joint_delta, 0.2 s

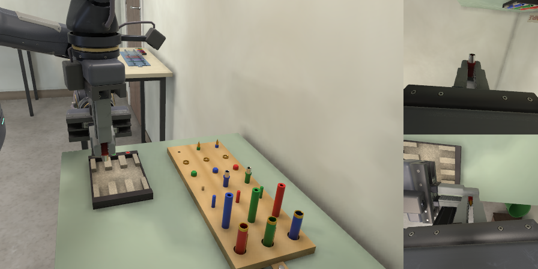R joints -21 20 -17 121 -21 44 11, 370 -196 160, 0 0 -100, 18 -98 0, 8. L joints 27 97 53 106 60 12 -171, 370 -199 136, 0 -100 -1, 100 0 0, 10. Torso joints 542. Base. Camera 347 -657 374, 35 83 -43, 93 -36 6

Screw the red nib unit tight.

R450507440500531493761497 L501501500500499503499490 B500500500
